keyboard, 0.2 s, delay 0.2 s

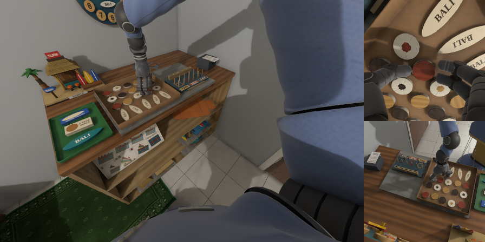R -202 419 626, 0 100 1, -6 1 -100, 48, tips 0 -36 159, 15 35 160, -15 35 160. Base. Camera 455, 0 74 67, 100 0 0

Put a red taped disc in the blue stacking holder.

> f3
